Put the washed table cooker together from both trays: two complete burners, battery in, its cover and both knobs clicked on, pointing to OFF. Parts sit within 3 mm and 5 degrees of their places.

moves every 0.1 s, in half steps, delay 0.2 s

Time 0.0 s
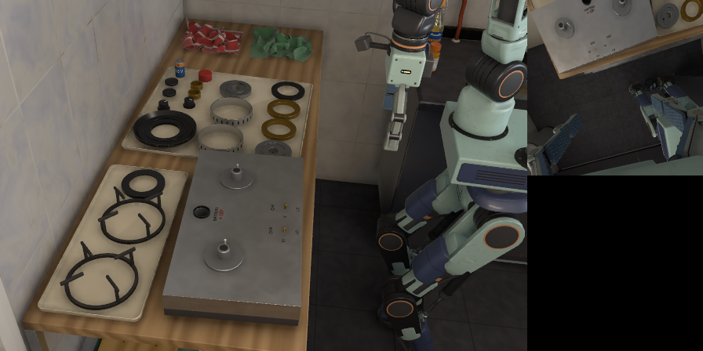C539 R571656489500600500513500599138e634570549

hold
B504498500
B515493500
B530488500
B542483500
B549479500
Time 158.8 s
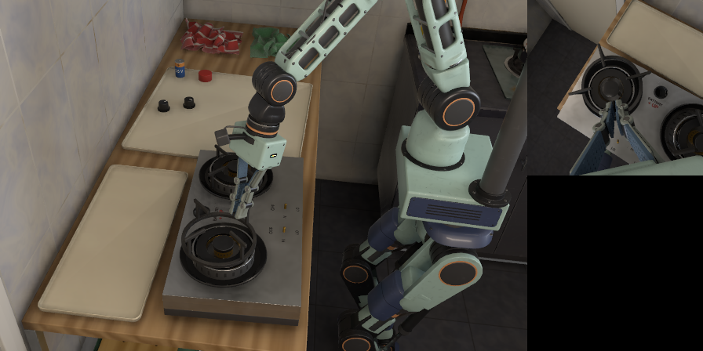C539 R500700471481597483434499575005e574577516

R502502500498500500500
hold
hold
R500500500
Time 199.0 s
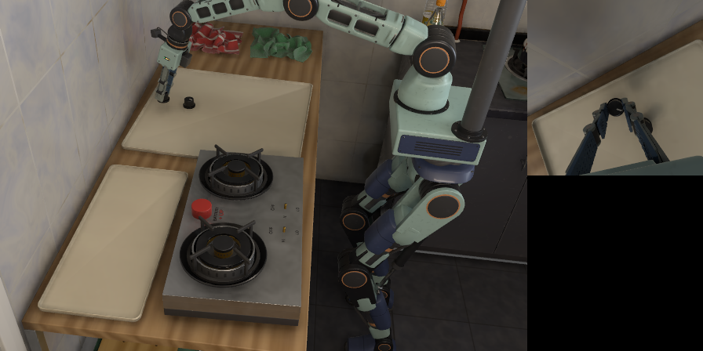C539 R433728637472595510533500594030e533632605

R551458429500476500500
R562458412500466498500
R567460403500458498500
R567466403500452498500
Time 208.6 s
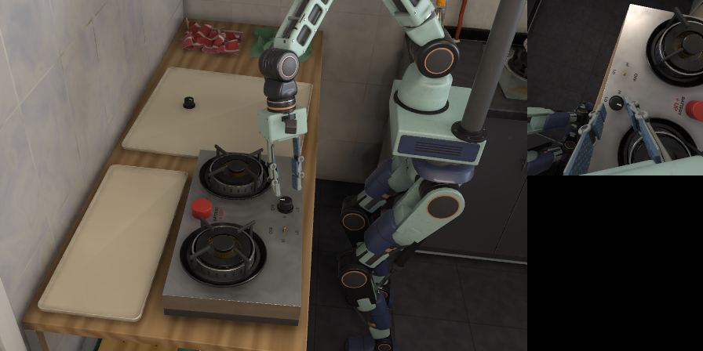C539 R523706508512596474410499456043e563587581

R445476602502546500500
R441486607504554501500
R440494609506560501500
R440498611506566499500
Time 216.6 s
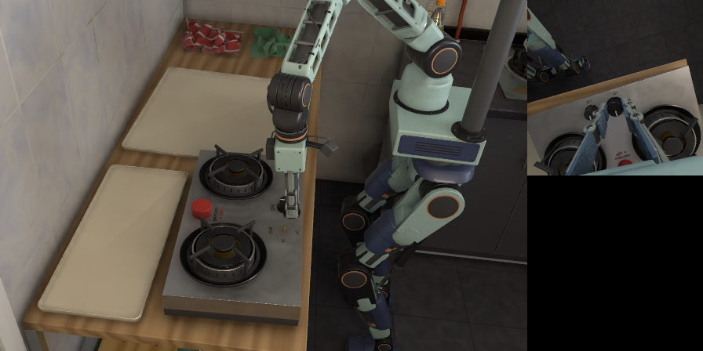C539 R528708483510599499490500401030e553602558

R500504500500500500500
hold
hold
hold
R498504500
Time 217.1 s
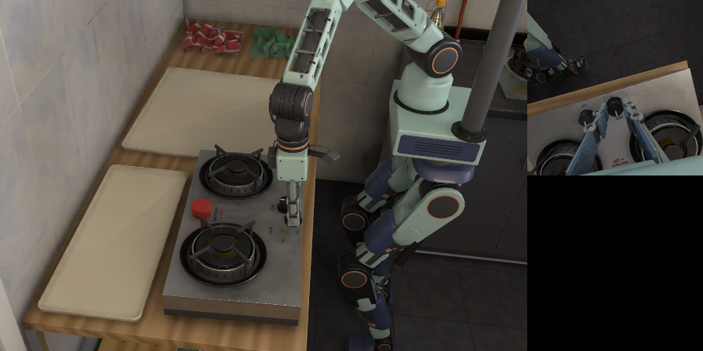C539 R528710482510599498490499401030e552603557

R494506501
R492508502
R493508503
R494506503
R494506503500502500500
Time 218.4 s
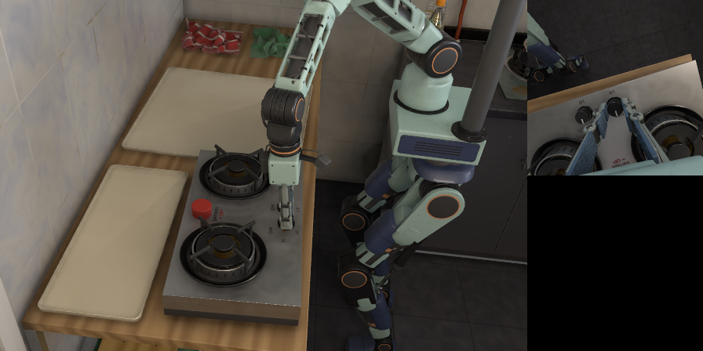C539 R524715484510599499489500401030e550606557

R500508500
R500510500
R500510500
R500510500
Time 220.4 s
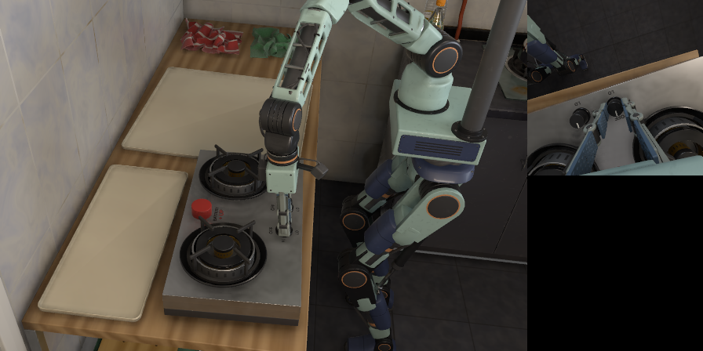C539 R524720484510599499488500401030e548608556

R500532500
hold
hold
R500530500
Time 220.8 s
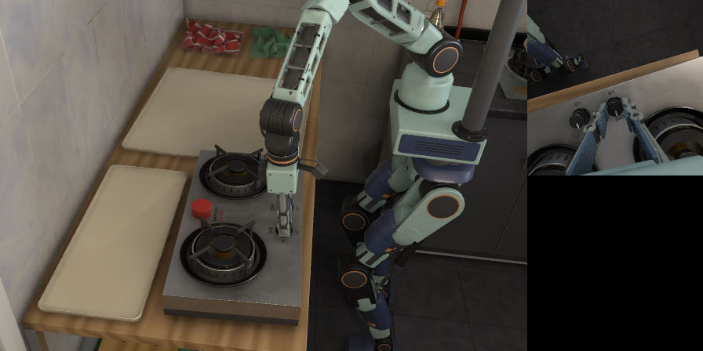C539 R524720484510600499488500401030e548609556

hold
R500528500
R500524500
R500518500
R500512500
R500508500
R500502500
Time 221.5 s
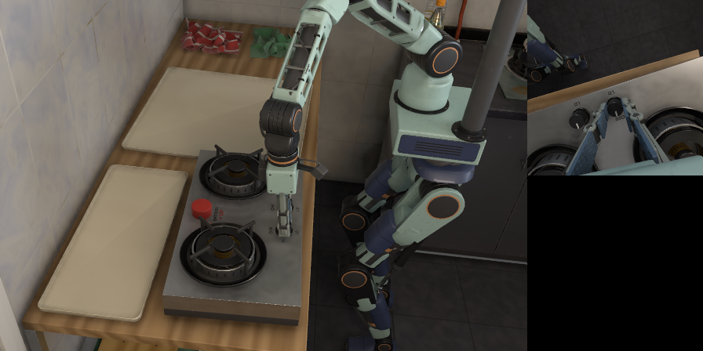C539 R524720484510599499488500401030e548608556

R500498500
R500496500
hold
hold
R500500500
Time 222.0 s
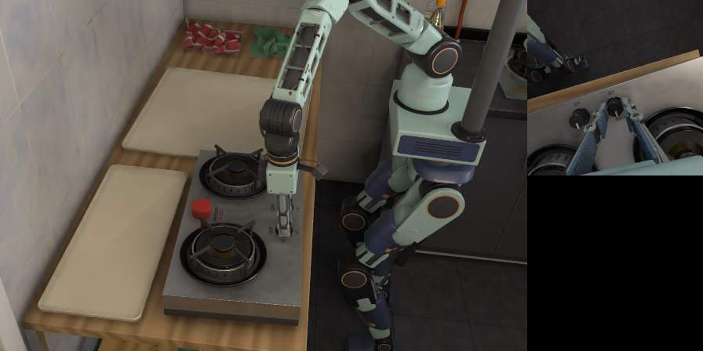C539 R524720484510599499488500401030e549608556

hold
hold
hold
R500500500500500500512
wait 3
R500492500
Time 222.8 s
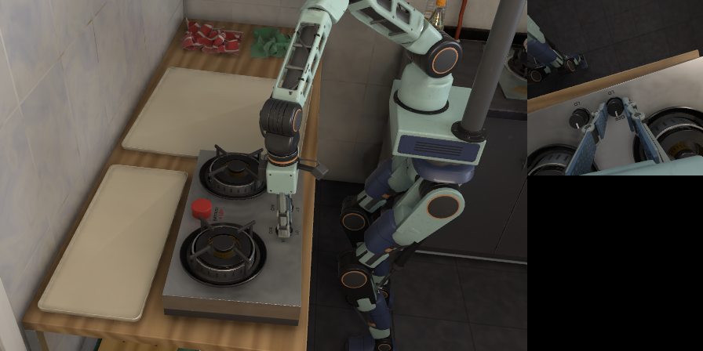C539 R524720484510599499488500401042e549608556

R500474500
R502450502500500500508
R503430504
R507414507500500500523
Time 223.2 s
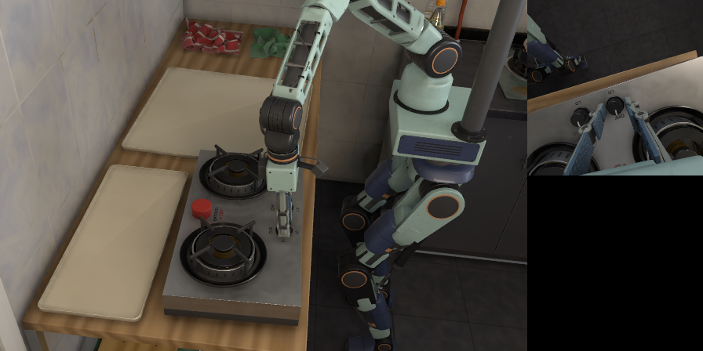C539 R524716484510599499488500401042e550605557

R516404517
R528406527500500500519
R534422536
R536438540502500498516
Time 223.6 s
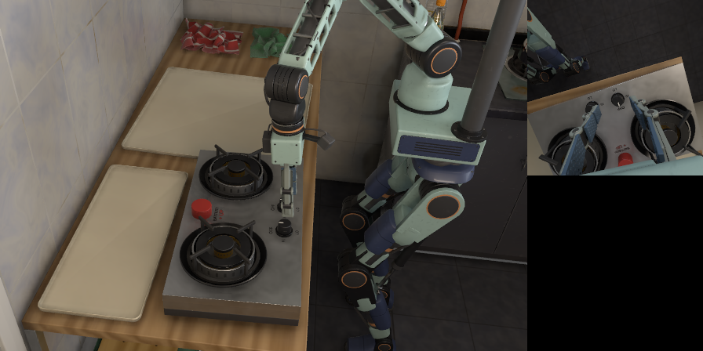C539 R527697487509600498488499401067e558595564

R532452537
R526462528502500500506
R520474521
R513482514
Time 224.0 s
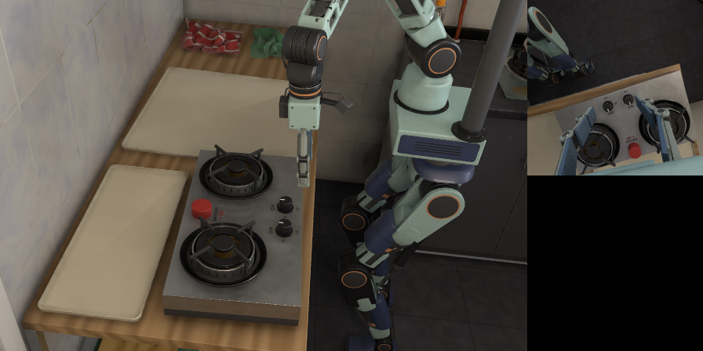C539 R534684495509600498488499401089e567585571

hold
hold
hold
hold
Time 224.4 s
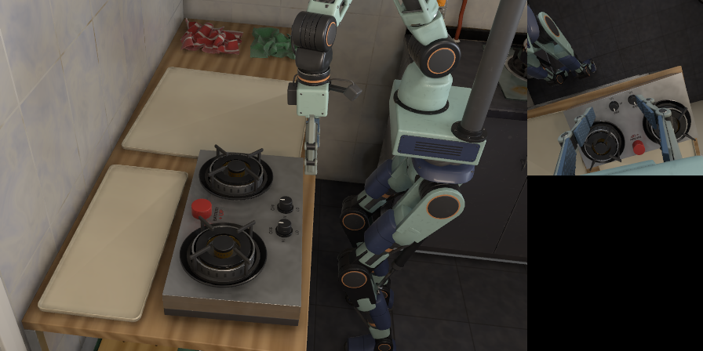C539 R536680497509600499488500401090e569584572

hold
hold
hold
hold
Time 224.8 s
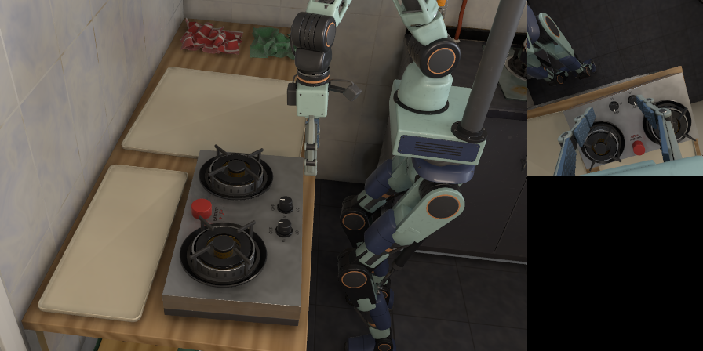C539 R536681497510600499488500401090e569584572

hold
hold
hold
hold
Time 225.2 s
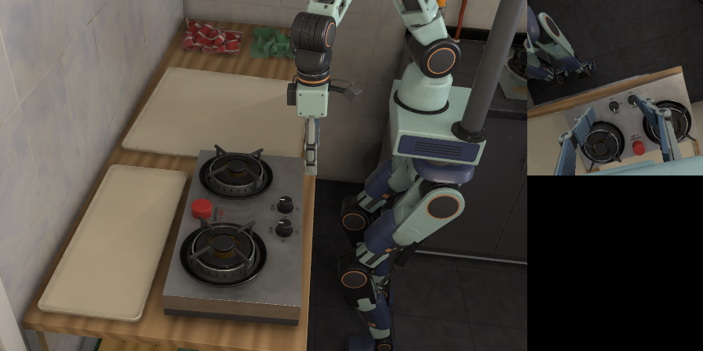C539 R536681497510600499488500401090e569584572

done
